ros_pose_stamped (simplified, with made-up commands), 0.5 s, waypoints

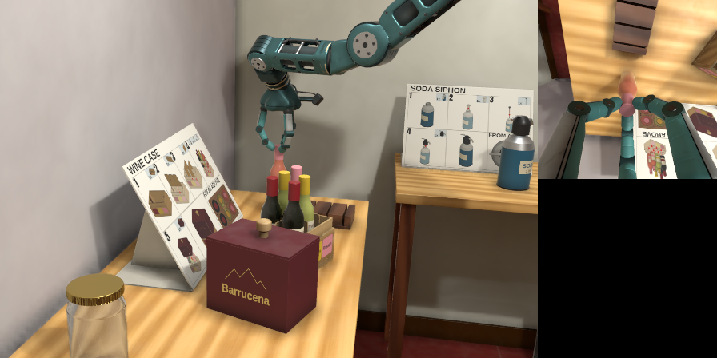R 575 -139 187, 0 0 -100, 21 98 0, 17, tips 0 -17 151, 15 8 150, -14 8 150. Base. Camera 28 1242 537, 37 -89 -28, -92 -39 2
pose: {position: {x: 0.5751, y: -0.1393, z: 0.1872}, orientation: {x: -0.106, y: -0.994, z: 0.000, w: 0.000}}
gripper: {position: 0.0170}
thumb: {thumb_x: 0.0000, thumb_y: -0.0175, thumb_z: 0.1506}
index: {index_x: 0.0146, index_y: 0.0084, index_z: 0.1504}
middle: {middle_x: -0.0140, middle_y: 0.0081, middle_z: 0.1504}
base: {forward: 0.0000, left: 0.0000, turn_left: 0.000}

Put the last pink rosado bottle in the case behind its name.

pose: {position: {x: 0.5618, y: -0.1271, z: 0.2212}, orientation: {x: 0.037, y: -0.999, z: -0.001, w: 0.001}}
gripper: {position: 0.0021}
thumb: {thumb_x: 0.0000, thumb_y: -0.0010, thumb_z: 0.1415}
index: {index_x: -0.0081, index_y: -0.0043, index_z: 0.1354}
middle: {middle_x: 0.0081, middle_y: -0.0048, middle_z: 0.1349}
base: {forward: 0.0001, left: 0.0000, turn_left: 0.000}
